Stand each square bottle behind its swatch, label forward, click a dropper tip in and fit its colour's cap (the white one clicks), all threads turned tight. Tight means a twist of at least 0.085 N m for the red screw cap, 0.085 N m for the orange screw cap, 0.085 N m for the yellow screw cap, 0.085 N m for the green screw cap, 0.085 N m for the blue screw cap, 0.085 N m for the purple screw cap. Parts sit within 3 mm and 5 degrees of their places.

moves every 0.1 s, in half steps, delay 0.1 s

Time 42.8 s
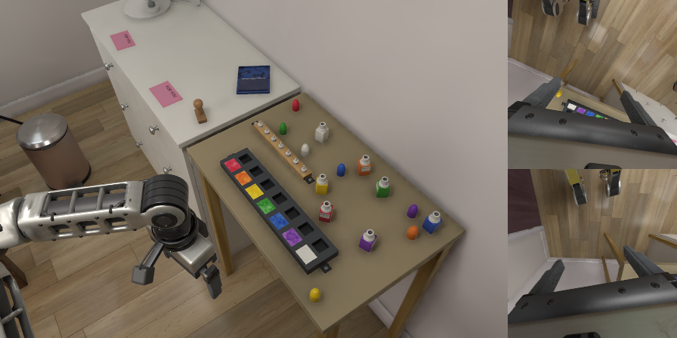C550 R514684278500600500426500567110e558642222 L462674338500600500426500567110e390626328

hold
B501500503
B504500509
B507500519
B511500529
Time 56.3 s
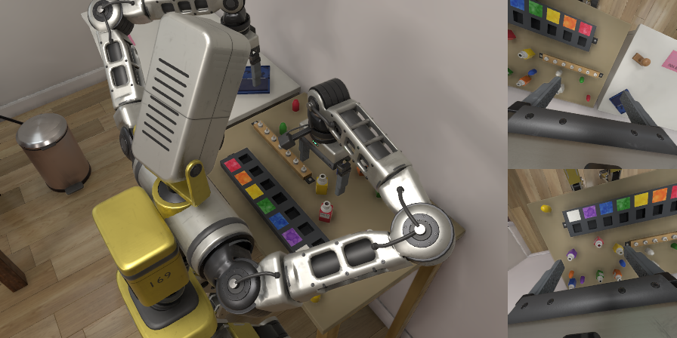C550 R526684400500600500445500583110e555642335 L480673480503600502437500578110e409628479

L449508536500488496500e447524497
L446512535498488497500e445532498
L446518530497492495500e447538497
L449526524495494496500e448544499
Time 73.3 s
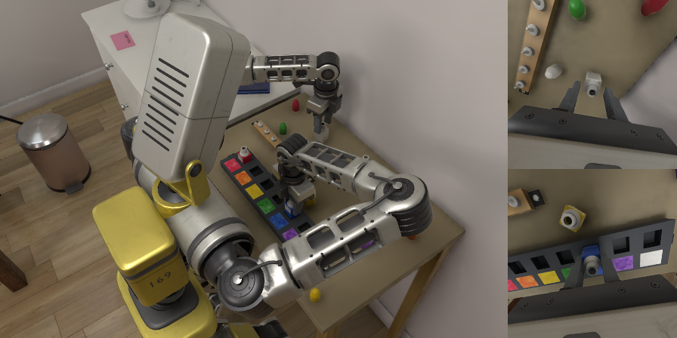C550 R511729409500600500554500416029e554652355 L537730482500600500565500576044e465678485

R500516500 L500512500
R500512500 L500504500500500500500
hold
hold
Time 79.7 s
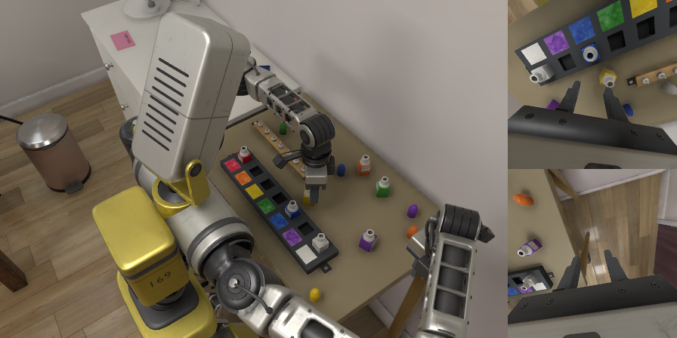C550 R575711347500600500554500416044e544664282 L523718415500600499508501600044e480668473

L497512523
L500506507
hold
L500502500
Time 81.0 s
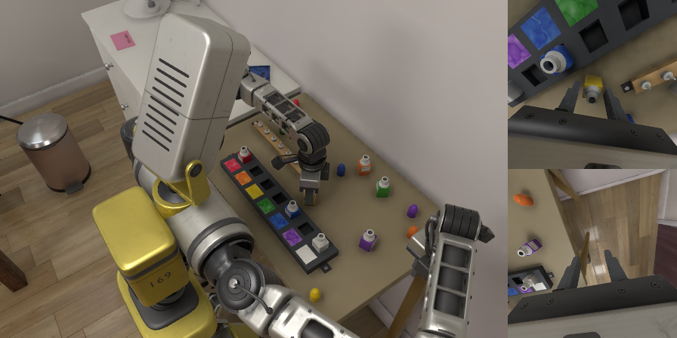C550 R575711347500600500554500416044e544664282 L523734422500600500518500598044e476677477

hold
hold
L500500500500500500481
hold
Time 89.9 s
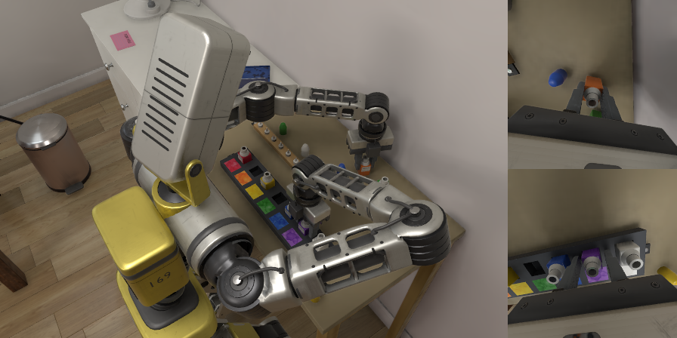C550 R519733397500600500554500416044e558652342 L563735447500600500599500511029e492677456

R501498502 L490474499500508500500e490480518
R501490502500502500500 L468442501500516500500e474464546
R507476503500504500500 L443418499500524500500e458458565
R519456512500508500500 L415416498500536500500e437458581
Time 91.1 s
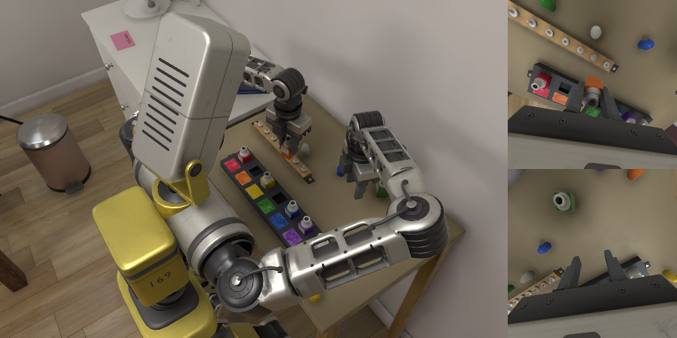C550 R553717416499600500516500401044e556649344 L506712446501600500571500430029e454668491

R592506552501526497500 L400530497499532503500
R570514539501518497500 L433546498501520502500
R547520528502510499500 L464558498501512502500
R525518515502506499500 L484548500
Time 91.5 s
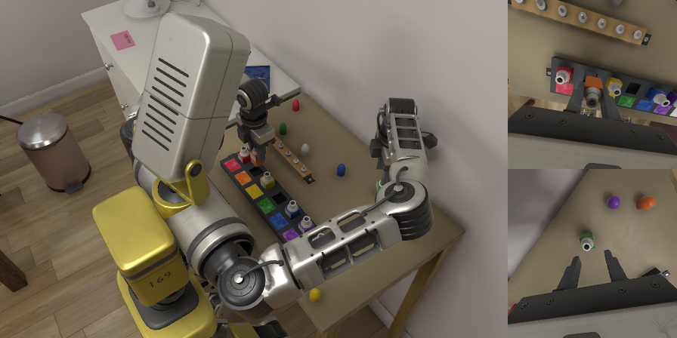C550 R571719426499600500499500400044e555655355 L488720446500600500555500416029e437672496

R510512505 L496530500
R501506502 L500514500
hold
hold
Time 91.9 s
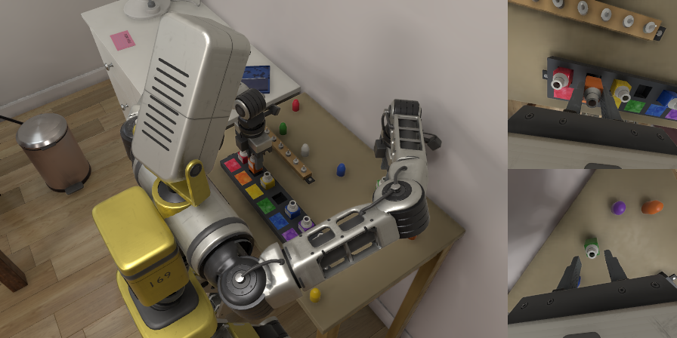C550 R573721427500600500497500400044e554657358 L487726446500600501554500416029e435675496

R500500500
L500500500
R500508500 L500506500
R498522501 L503512501
R498548501 L503518501
R499568503 L500522500
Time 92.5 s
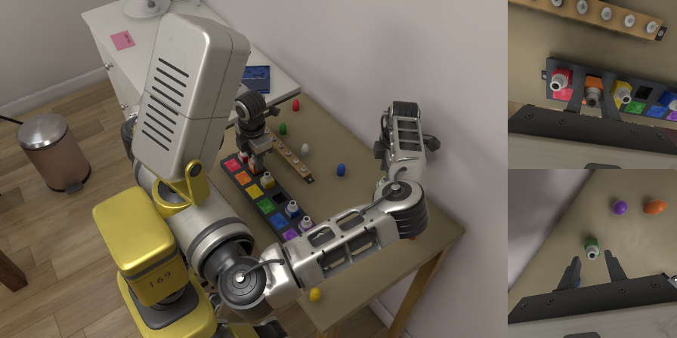C550 R573723427500600500497500400044e555658358 L487727446500600500554500416029e435676496

R500560500 L500522500499500498500
R500534500500502500481 L500520500e496502500
R500512500 L500514500
L500510500
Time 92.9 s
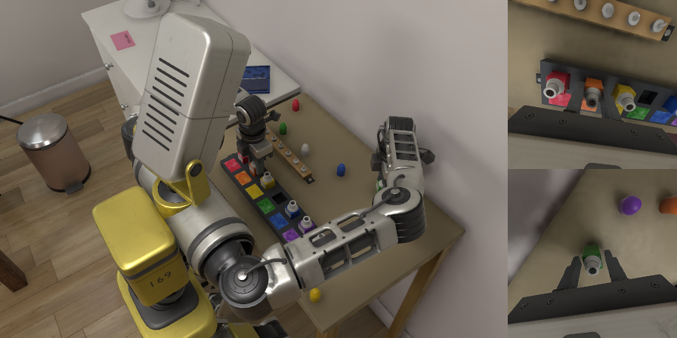C550 R573735427500600500497500400035e555664359 L487732446500600500554500416029e434678496

hold
hold
R500502500500500500495 L500502500500500500515
hold
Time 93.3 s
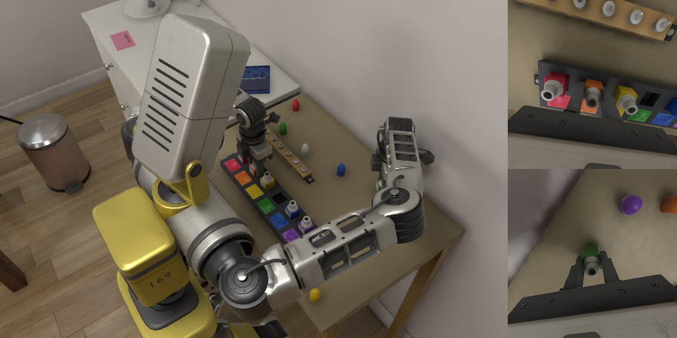C550 R573735427500600500497500400029e555664359 L487733446501600500554500416029e434678496

hold
hold
L501498502
R492490498500498500500 L501486502500496500500
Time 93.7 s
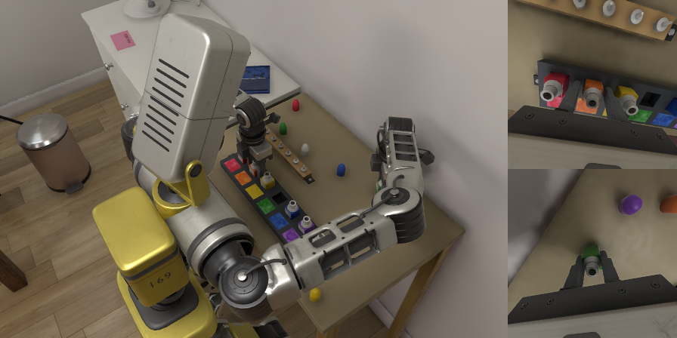C550 R573735427500600500497500400029e555664359 L487733446501600500554500416044e434678496

R479474496500496500500 L501468502500492500500
R450442495500490500500 L500442512500482500500
R417418494500484500500e493434481 L500420528500468500494
R389418490500476500500e490434483 L503430559500452500500
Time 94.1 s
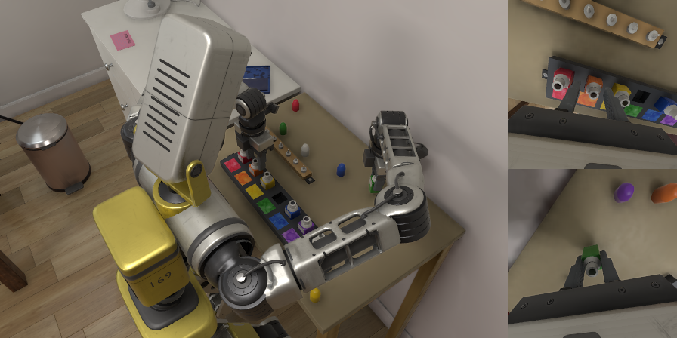C550 R565726427500600500502500400029e555660357 L487724448501600500562500422044e434675496

R373436488498468501500 L504454588498440501491
R366464488498462501500 L506480614498432501500
R363486487498458501500 L507494627501430502500
R365498486498460501500 L507510627501434502500
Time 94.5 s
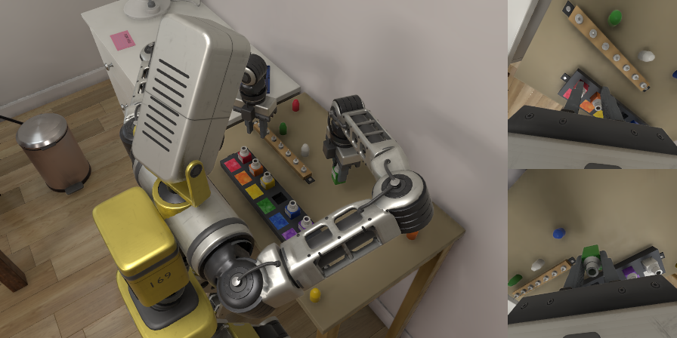C550 R538715424501600500526500404029e553648354 L489715469500600499590499457033e424671497

R369502488501464502500 L506522622501442502500
R379512489501470502500 L505542597502458499500e487508498
R396524490498478501500 L504562568502472499497e493508500
R429538494498486501500 L503560536503486501497e496514498
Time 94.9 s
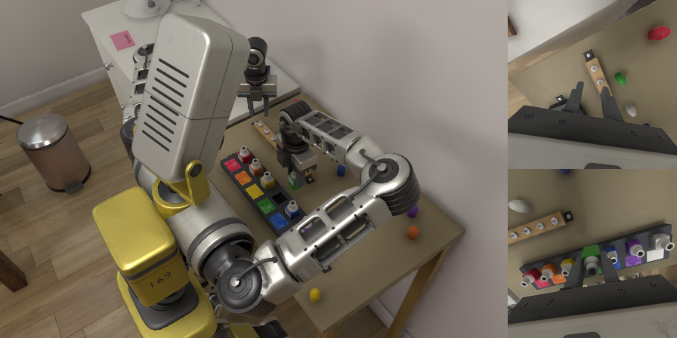C550 R511716422501600500549500413029e548645361 L490721492500600499600500494030e419673496

R460548496501492502500 L502540515e500512500
R485540498 L501520502502500499500
R495524499
R500512500
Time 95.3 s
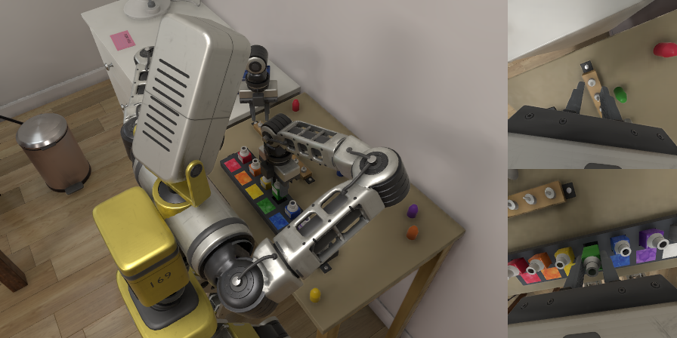C550 R503725421500600500554500416029e546648368 L490729495500600500600500498030e418675496

R501504502 L500500500
hold
hold
R501506502 L500514500
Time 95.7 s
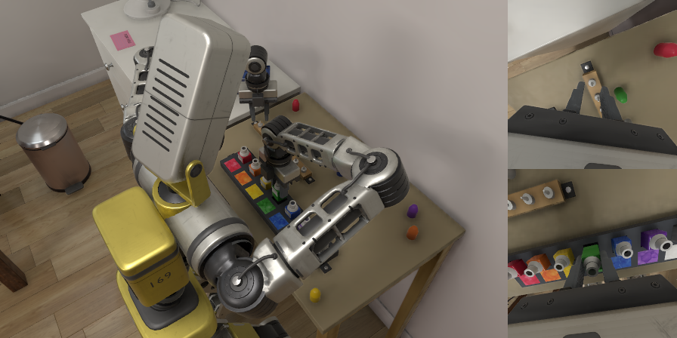C550 R503726421500600500554500416029e546648368 L490729495500600500600500498030e418675496

R501514502 L500528500
R501522502 L500536500
R500524500 L500532500500500500471
R500522500 L500520500
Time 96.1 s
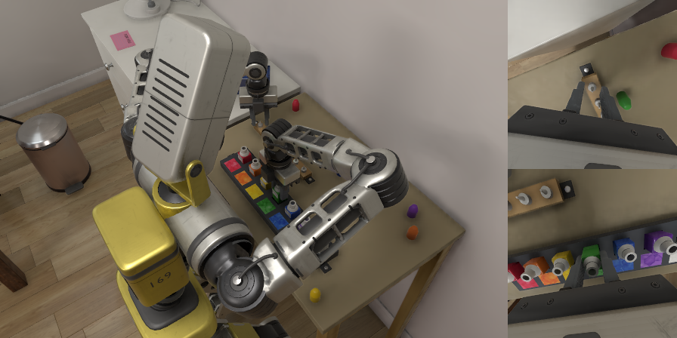C550 R503729422500600500554500416029e546650369 L490735495500600500600500498030e418677496

R501520502
R501514502
R501510502
hold
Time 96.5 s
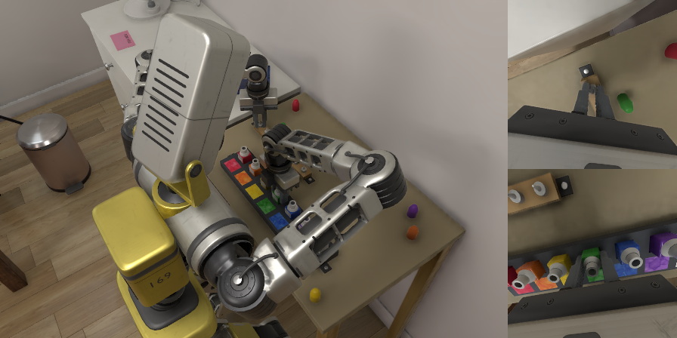C550 R503733422500600500554500416029e546652370 L490736495500600500600500498014e418677496

hold
hold
R502500499499500498515
hold
hold
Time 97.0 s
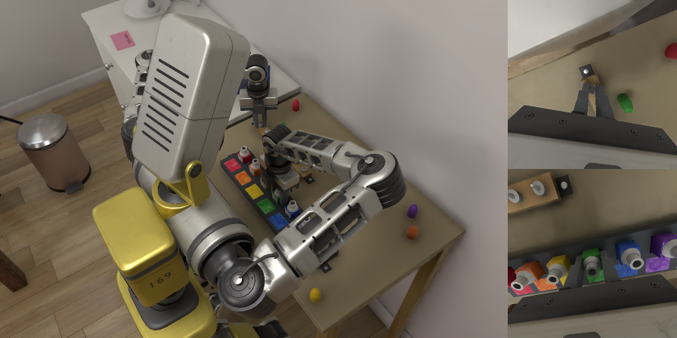C550 R503733422500600500554500416043e546652370 L490736495500600500600500498013e418677496

hold
R499492503500496500500 L500494500
R502476503500490500500 L500478500
R509452511500478500497 L497450495
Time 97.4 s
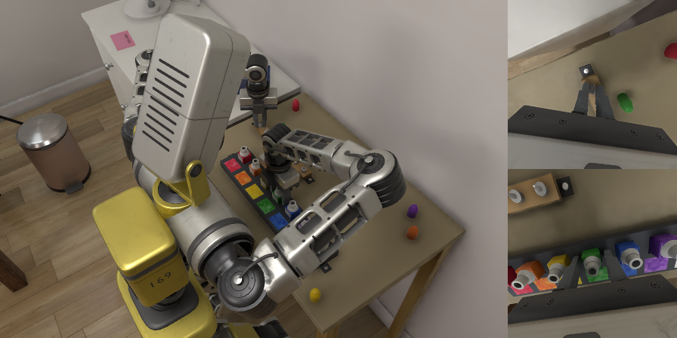C550 R503732422500600500556499417044e546652370 L490735495500600500600500498013e418677496

R518430526501460502500 L495420484
R531434547500442500494 L490412464
R546460568500428500500 L482422439
R554488577498422501496 L474446415
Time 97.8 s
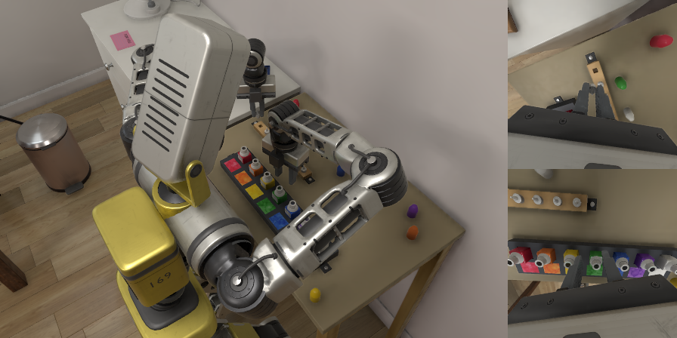C550 R508719429500600500580500440035e546649369 L489719489501600500600499498013e417673496

R557506578500424500500 L469474395e496482498
R547526565502436499500 L468496393
R533546548502454499500 L470504404
R518550529500472500500 L478508425
